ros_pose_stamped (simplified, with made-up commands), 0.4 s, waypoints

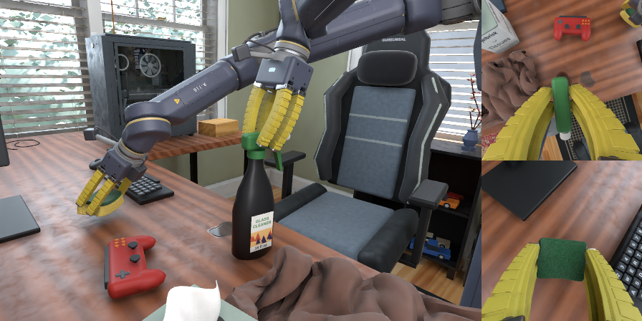R 840 -388 50, 50 -32 -81, -54 -84 0, 74. L 530 -160 225, 33 9 -94, 24 -97 0, 24. Camera 729 346 355, -29 -91 -29, -95 30 3
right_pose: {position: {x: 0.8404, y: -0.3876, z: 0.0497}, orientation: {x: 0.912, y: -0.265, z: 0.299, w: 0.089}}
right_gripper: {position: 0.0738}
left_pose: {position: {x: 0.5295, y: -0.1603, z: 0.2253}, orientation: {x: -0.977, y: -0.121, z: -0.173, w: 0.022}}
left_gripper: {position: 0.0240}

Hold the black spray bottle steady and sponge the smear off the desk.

right_pose: {position: {x: 0.7907, y: -0.3648, z: 0.0812}, orientation: {x: 0.942, y: -0.132, z: 0.306, w: 0.041}}
right_gripper: {position: 0.0721}
left_pose: {position: {x: 0.5296, y: -0.1604, z: 0.2244}, orientation: {x: -0.977, y: -0.121, z: -0.173, w: 0.023}}
left_gripper: {position: 0.0160}
